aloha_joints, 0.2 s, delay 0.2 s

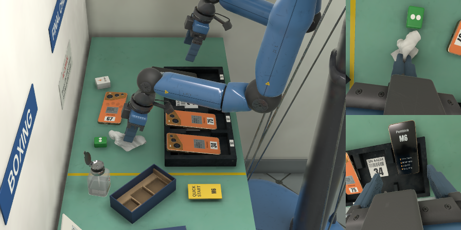R joints -13 -15 128 1 -96 -2, 387 -144 959, 28 7 -96, 26 -97 0, 94. L joints -4 0 92 -5 -75 18, 500 208 843, 29 7 -95, 24 -97 0, 5. Torso joints 781. Base. Camera 106 1387 1965, 16 -75 -64, -97 -23 2
[-0.067, -0.003, 1.609, -0.093, -1.313, 0.317, 0.05, -0.221, -0.262, 2.227, 0.011, -1.668, -0.037, 1.00, 0.781, 0.000, 0.000, 0.000]

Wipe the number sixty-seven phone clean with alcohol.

[0.001, 0.015, 1.796, -0.068, -1.520, 0.231, 0.00, -0.222, -0.260, 2.225, 0.010, -1.668, -0.037, 1.00, 0.781, 0.000, 0.000, 0.000]
